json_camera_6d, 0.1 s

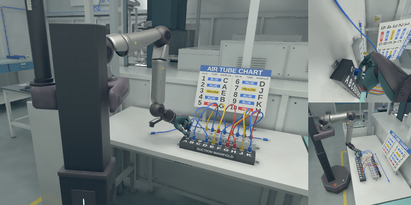R 187 170 1149, 64 76 -9, 43 -26 86, 2, tips 14 34 108, 18 57 109, 7 45 62, -10 43 56, -22 42 51. Base. Camera 554, 2 -96 -29
{"arm": {"position": [0.187, 0.170, 1.149], "rotation": [-0.634, 0.594, 0.496, 0.429, -0.264, 0.864], "gripper": 0.002, "thumb": [0.014, 0.034, 0.108], "index": [0.018, 0.057, 0.109], "middle": [0.007, 0.045, 0.062], "ring": [-0.010, 0.043, 0.056], "little": [-0.022, 0.042, 0.051]}, "base": [0.000, 0.000, 0.000]}

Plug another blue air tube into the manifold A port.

{"arm": {"position": [0.181, 0.175, 1.149], "rotation": [-0.622, 0.614, 0.486, 0.428, -0.253, 0.868], "gripper": 0.000, "thumb": [0.021, 0.060, 0.089], "index": [0.024, 0.033, 0.091], "middle": [0.007, 0.045, 0.062], "ring": [-0.010, 0.042, 0.056], "little": [-0.021, 0.041, 0.051]}, "base": [0.000, 0.000, 0.001]}
